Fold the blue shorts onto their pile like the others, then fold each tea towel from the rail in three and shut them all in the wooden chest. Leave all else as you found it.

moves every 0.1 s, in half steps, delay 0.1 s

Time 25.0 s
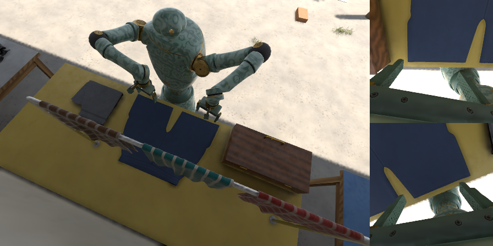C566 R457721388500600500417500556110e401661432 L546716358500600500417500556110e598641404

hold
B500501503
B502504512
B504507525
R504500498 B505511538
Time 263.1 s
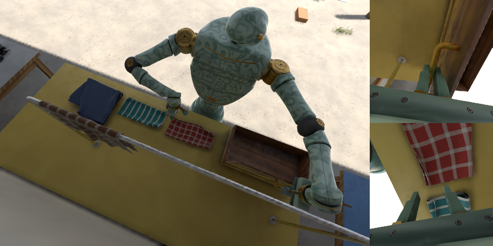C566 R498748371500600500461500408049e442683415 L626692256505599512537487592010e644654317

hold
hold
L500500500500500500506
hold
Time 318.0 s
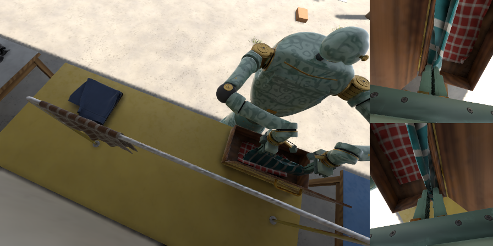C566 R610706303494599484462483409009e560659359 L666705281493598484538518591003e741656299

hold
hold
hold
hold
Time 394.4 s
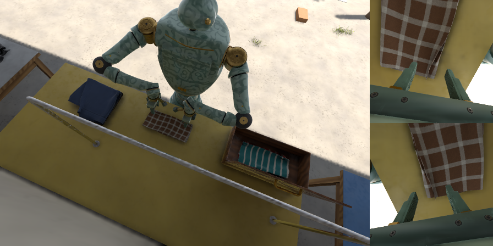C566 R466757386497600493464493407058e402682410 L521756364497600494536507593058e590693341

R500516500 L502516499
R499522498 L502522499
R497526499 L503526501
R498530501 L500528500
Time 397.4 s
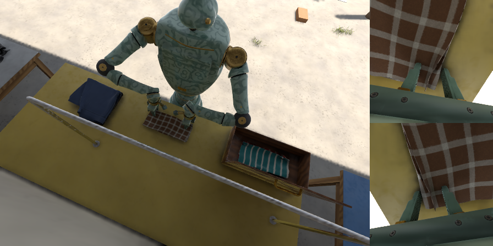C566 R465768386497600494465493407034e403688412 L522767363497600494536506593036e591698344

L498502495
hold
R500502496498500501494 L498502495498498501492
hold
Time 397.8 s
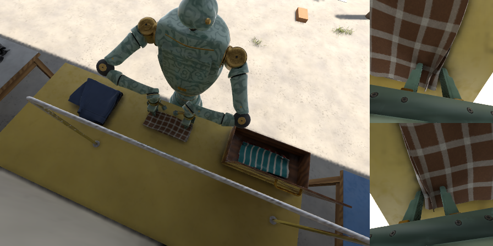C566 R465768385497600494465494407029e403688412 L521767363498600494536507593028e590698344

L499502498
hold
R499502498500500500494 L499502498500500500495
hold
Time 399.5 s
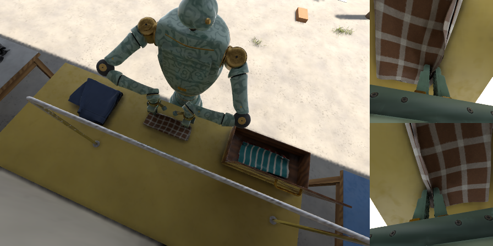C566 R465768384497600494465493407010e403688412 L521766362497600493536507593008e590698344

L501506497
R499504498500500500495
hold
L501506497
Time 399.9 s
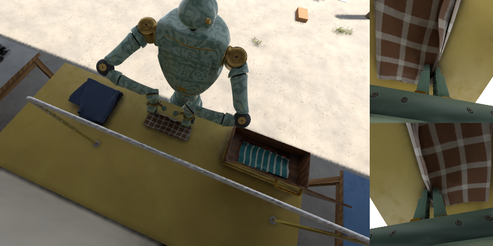C566 R465768384497600494464493407008e403688412 L521766362497600493536508593008e590698344

hold
hold
L501506497
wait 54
R498496496 L500500496
R497486493 L499490492
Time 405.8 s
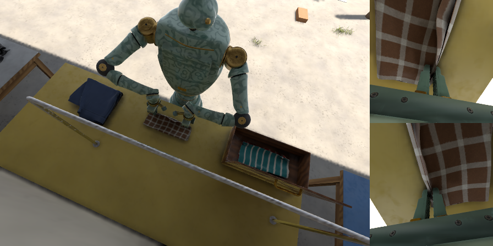C566 R465767384497600494464493407008e403688412 L521766361497600493536507593008e590698344

R495474489498500501500 L497478488
R494464487 L496466486
R494456485 L495456485498500501495
R492450482 L493450484
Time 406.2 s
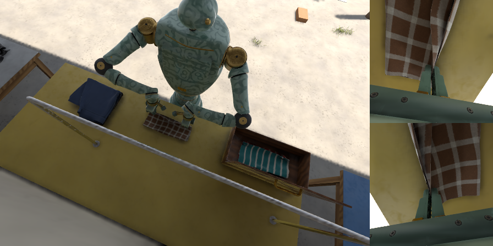C566 R464762381497600493464492407003e402685411 L520761359497600493536507593004e590695342

R491448480498500501500 L491448480
R491450480 L490448478
R493450479498500501500 L493450479498500501500
R494448476496500502500 L495450478496500502500
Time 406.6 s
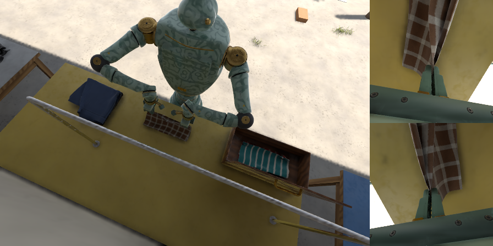C566 R462751377497600492464491407003e401677410 L518750354497600492536508593003e589688339

R495448474 L496450476
R497450473496500502500 L497450473496498500500
R499452472 L499450472
R501452473496500502500 L499450474496500502500
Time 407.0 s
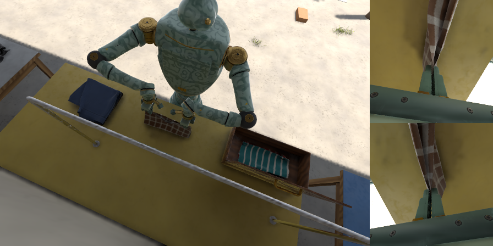C566 R461740371496599489465489407003e400670408 L517740349496599489536511593003e589681337

R502450471 L501450473
R502450471496500502500 L503450472496500502500
R503452472 L505450472
R507452475498500501500 L506452473498500501500
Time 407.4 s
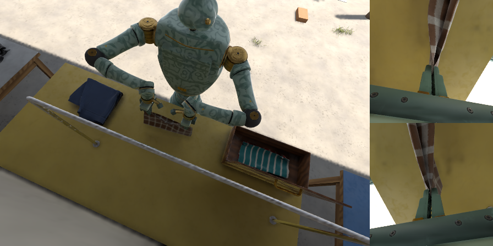C566 R461730365495599487465486407003e401663406 L518729343495599487536514592003e591674335

R508454474 L508454474498500501500
R510454474498500501500 L510452474
R514452472496500502500 L515452474498500501500
R516454473 L516454473498500501500
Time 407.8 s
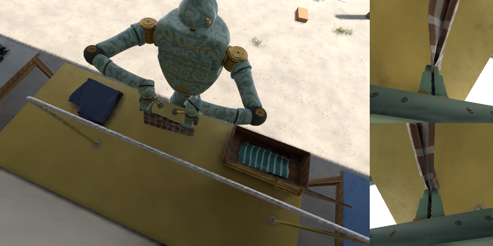C566 R463720359495599486465485408003e404656403 L520720338494599486536515592003e594667335

R518454472 L518454472
R520454471498500501500 L520454471497500499500
R519458474 L522458475497500499500
R519466478498500501500 L519464478498500501500
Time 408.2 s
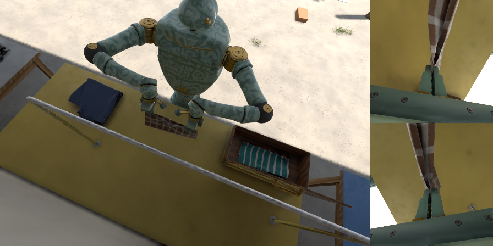C566 R467711353494599485465484408003e408650399 L524710332494599485536516592003e598661336

R514474483 L515472485498500501500
R510482489498500501500 L510482489
R504490494 L505490496
R502496499 L502496499
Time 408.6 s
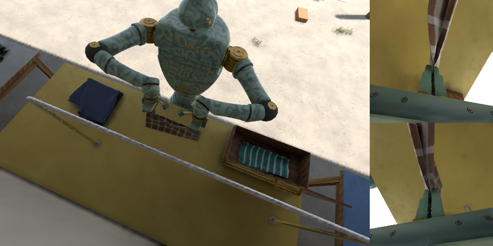C566 R470706350494598484465483408003e412646396 L526705329494599484536517592003e602658337

hold
hold
hold
hold
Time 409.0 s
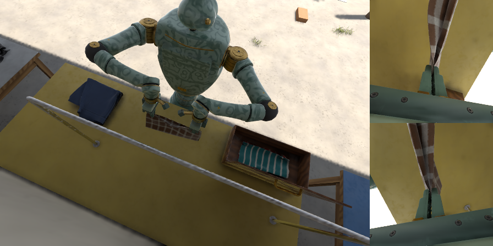C566 R470706350494598484465483408003e412646396 L526705329494599484536517592003e602658337

hold
hold
hold
hold
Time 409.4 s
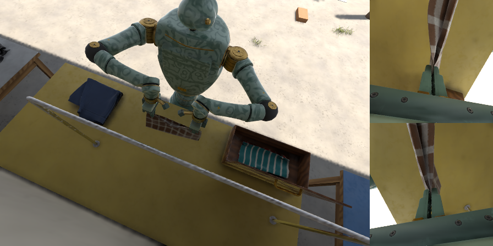C566 R470706350494598484465483408003e412646396 L526705329494599484536517592003e602658337

B500503500
B499508500
B498513500
B498517500
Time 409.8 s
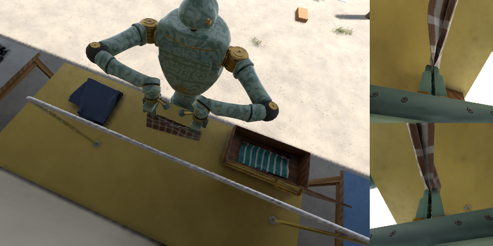C566 R471706349494598484465483408003e413646396 L528705328494599484536517592003e603658337

B498522500
B497526500
B496530500
B496535500
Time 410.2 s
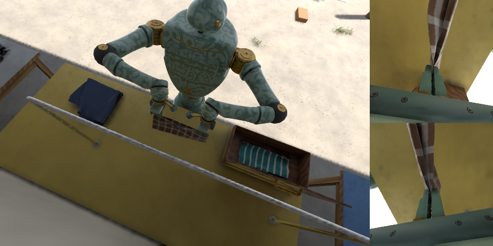C566 R481706347494598484465483408003e422646394 L537705326494599484536517592003e612658335

B496539500
B495543500
B494546500
B494549500
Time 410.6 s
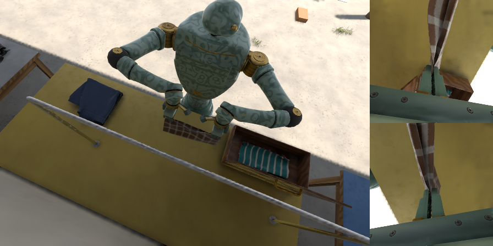C566 R497706343494598484465483408003e437646390 L554705322494599484536517592003e627658331

B494551500
B494553500
B494555500
B493557500
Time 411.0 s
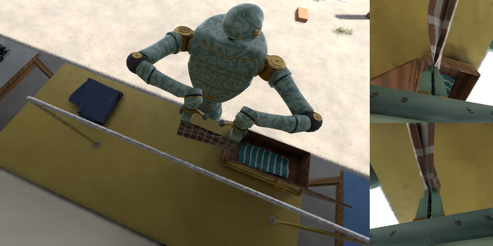C566 R518706337494598484465483408003e458646384 L575705316494599484536517592003e648658325

B493558500
B493559500
B493560500
B493559500
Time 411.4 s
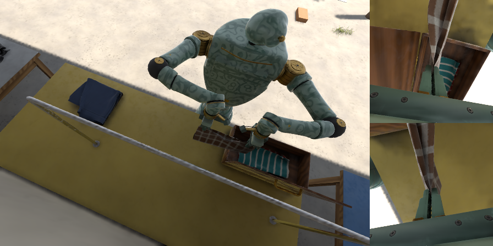C566 R542706332494598484465483408003e482646378 L599705310494599484536517592003e671658319

B493559500
B493558500
B494557500
B494555500
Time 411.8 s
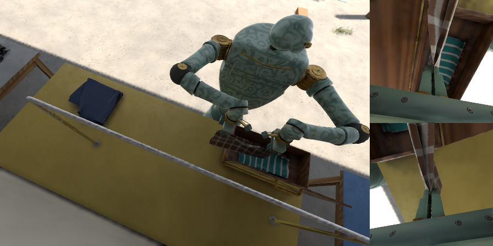C566 R566706325494598484465483408003e506646372 L623705304494599484536517592003e695658313

B494553500
B494550500
B494548500
B495544500
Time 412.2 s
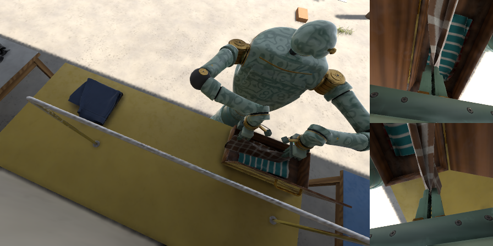C566 R588706320494598484465483408003e527646367 L644705299494599484536517592003e717658308

B495541500
B496538500
B496534500
B496529500
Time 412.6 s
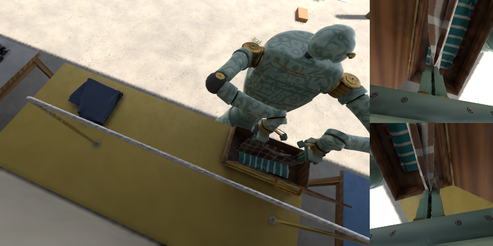C566 R604706316494598484465483408003e544646362 L661705294494599484536517592003e734658303

B497525500
B498521500
B498516500
B498511500
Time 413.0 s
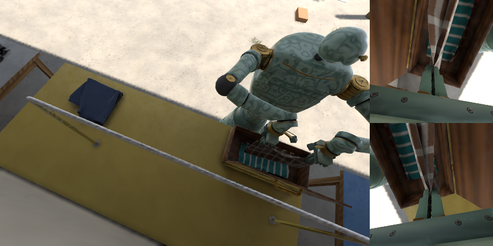C566 R614706313494598484465483408003e555646360 L670705292494599484536517592003e745658301

B499506500
hold
hold
hold
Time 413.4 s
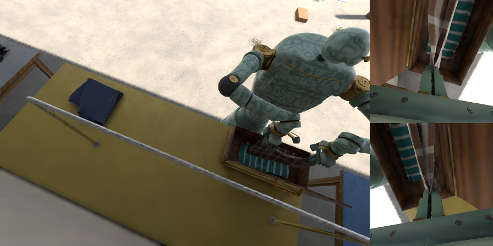C566 R616706313494598484465483408003e558646359 L672705292494599484536517592003e748658300

hold
hold
hold
hold
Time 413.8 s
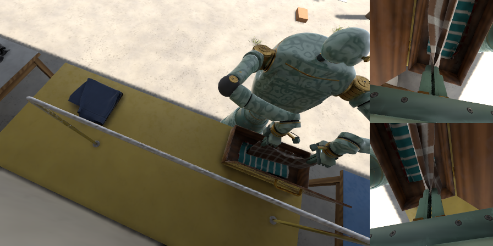C566 R616706313494598484465483408003e558646359 L672705292494599484536517592003e748658300

hold
hold
hold
hold
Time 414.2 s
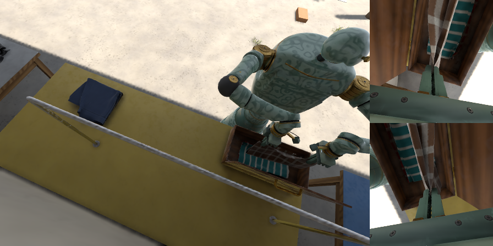C566 R616706313494598484465483408003e558646359 L672705292494599484536517592003e748658300

R498504495498500501500 L498504495498500501500
R496508486496500502500 L497508488496500502500
R494516476493500503500 L494516481493500503500
R491520469491500504500 L492522473489500505500
R488528464488500503500 L490528467487500506500
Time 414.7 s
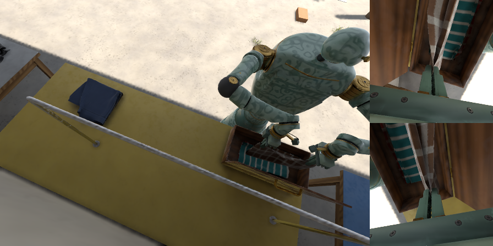C566 R615708310493598481465480409003e558647358 L672707289493598482535520591003e748660300

R487532462486500504500 L488532464486500504500
R486534463486500504500 L488536464486500504500
R486536463487500506500 L486538464487498506500
R486540463487500506500 L486540464487500506500
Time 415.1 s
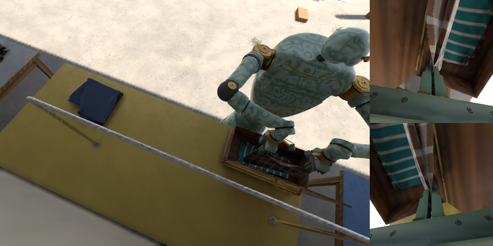C566 R612714302490596473466471411003e559653357 L669714282490596473535528589003e747666300

R487542462489500505500 L486542464489500505500
R488542468488500503500 L488544468489500505500
R491542475490500502500 L490544474490500502500
R496542491 L498542490
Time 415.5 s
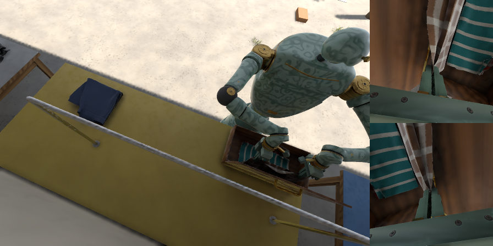C566 R609723294487593466467463413003e560661356 L666723274487593466533536587003e746673300

R504542509502500499500 L504542509502500499500
R510540528507500497500 L510540528508500499500
R515536539511500495500 L516538541512500497500
R516534545513500494500 L518532547513500494500
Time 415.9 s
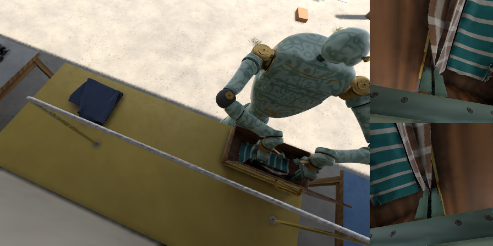C566 R610732295487593466467464413003e560667356 L667732275487593466533536587003e746678301

R517530547514500496500 L519530548515500494500
R517528547514500496500 L518528547515500494500
R519528548515500494500 L518528547514500496500
R518530547515500494500 L518530547514500496500
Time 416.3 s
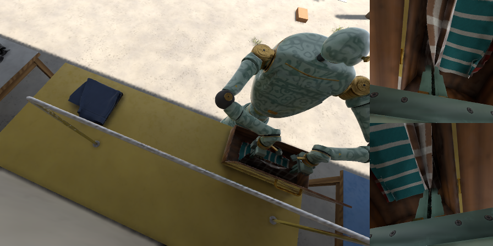C566 R613739305490596475466473410003e560669357 L670738284491597476535526590003e747680303

R518532545513500494500 L517532547513500494500
R517534543514500496500 L515534544513500494500
R514536542514500496500 L514536542513500494500
R516536541513500494500 L516536541515500494500
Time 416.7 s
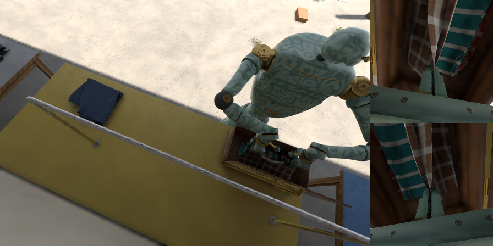C566 R617745313494598483465482408003e560673357 L673744293494598483535518592003e749682304

R515536539513500494500 L515536539513500494500
R514534536513500494500 L514534536512500497500
R511532530511500495500 L511530530512500497500
R508524523507500497500 L510524522509500496500
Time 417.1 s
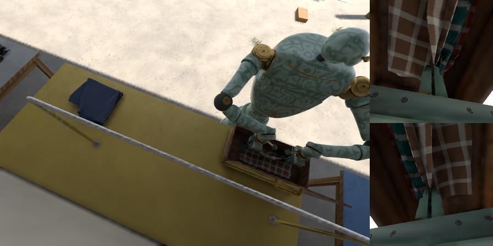C566 R620754322498600494464494407003e561678358 L677753302497600494536507593003e749686305

R505516515505500498500 L505516517505500498500
R503508507 L502508510
R502502504 L502502504
hold
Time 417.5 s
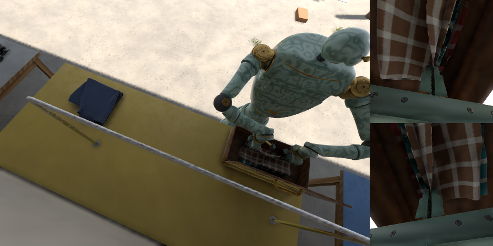C566 R621758325500600498464498407003e561681359 L678757305499600498536502593003e749688306

hold
hold
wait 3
R498492496 L498494496
R497484493496500502500 L497486493498500501500
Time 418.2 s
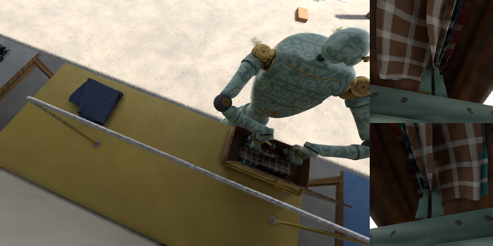C566 R621758326500600498464498407003e561681359 L678757305499600498536502593003e750688306

R494476487495500502500 L494476487495500502500
R493470484493500503500 L494468481493500503500
R492462477493498503500 L491460475492500501500
R490456474491498504500 L490458472490500502500
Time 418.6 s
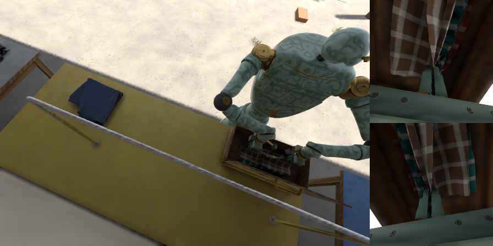C566 R620752322498600494464494407003e560678358 L677751302497600494536506593003e750685305

R489454470491500504500 L487456471491500504500
R489456470491502504500 L489456470491500504500
R489458470491500504500 L488454468491500504500
R489458470489500505500 L488456468488500503500
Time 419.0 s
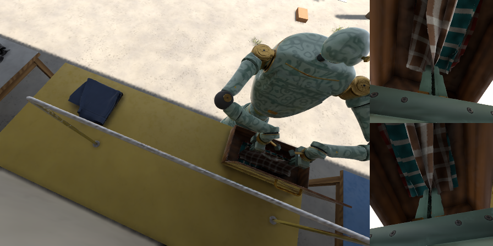C566 R618743316495599487465486407003e560672357 L675743296495599488535513593003e749681304

R486456469489500505500 L488458468488500503500
R485456467489500505500 L488458468489500505500
R487458466489500505500 L487458466489500505500
R487460466489500505500 L486458464489500505500
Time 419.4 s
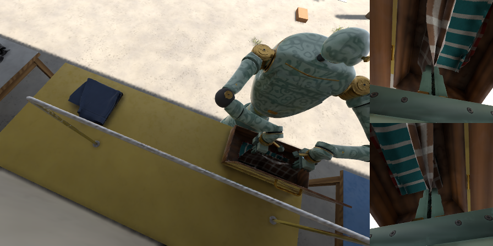C566 R615734309492598480465478409003e559666357 L672734289492598480535521591003e749677302

R486460464489500505500 L485460465489500505500
R486460464488500503500 L485460465489500505500
R486460464488500503500 L486462464488500503500
R486462463491500504500 L486462463488500503500
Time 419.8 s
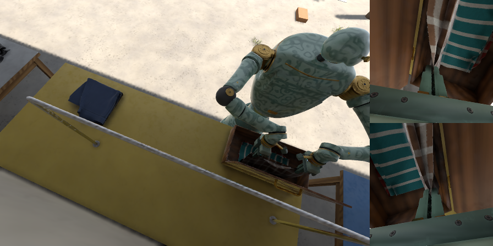C566 R612726302490595472466470411003e559662356 L669726281489596473534529589003e747674301

R486468464491500504500 L486466464491500504500
R488472468491500504500 L488472468491500504500
R492480477493500503500 L492480477
R494486485495500502500 L495486485495500502500
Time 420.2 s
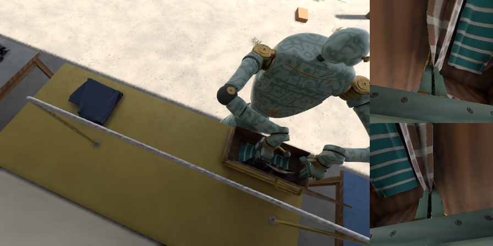C566 R609720294487593466467464413003e560659356 L666719274487593467533536587003e745671300

R497492493 L497492493
hold
hold
hold
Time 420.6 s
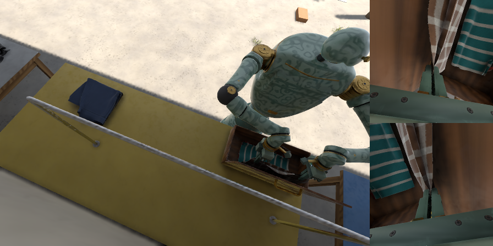C566 R609719293486593465467462413003e560658356 L666718272486593465533538587003e745671300

hold
hold
L500498500
hold
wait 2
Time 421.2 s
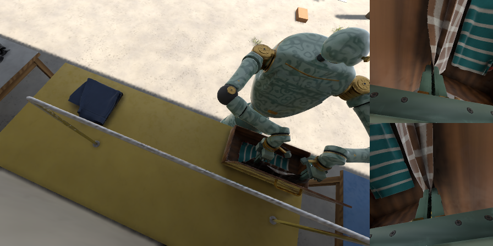C566 R609719293486593465467462413003e560658356 L666718272486593465533538587003e745671300

hold
R501504502502500499500 L501502502502500499500
R501508502504500498500 L501506502504500498500
R502514504507500497500 L502512504507500497500
R502518504509500496500 L502516504509500496500
R502522505511500495500 L502520505511500495500
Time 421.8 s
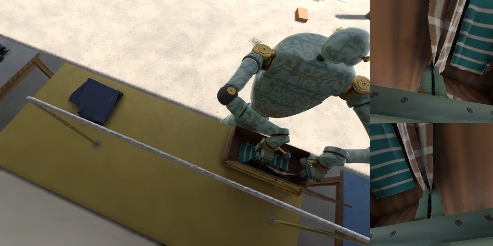C566 R609720293487594467467465412003e560659356 L666719273487594468533535588003e744671300

R503524507513500494500 L502522505511500495500
R504526509513500494500 L502522505513500494500
R505528511513500494500 L503522507513500494500
R505528515514500496500 L506524513514500496500
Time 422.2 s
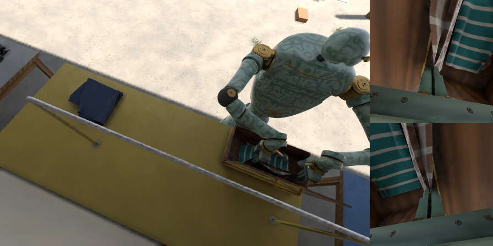C566 R609726294491597476466474410003e561662355 L666724273491597476535526590003e742672299

R506526519514500496500 L507526516514500496500
R510526522513500494500 L510526522513500494500
R510524526513500494500 L510524526513500494500
R509520529511500495500 L511520530511500495500
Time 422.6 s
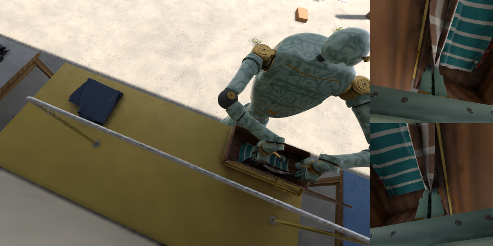C566 R611732298495599485465484408003e562665354 L667729276494599486535516592003e741674299

R513518534510500498500 L513518534511500495500
R514516536510500498500 L514518537509500496500
R514516537509500496500 L514518537509498496500
R512518536507500497500 L514520536508500499500
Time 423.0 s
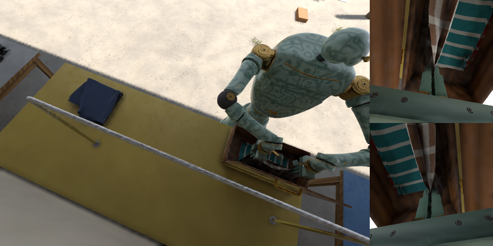C566 R613736304497600493465492407003e562667355 L670734283497600493536508593003e742675300

R513520534505500498500 L513522534508500499500
R512520532505500498500 L513522534505500498500
R512522532507500497500 L512522532505500498500
R511524530 L511524530
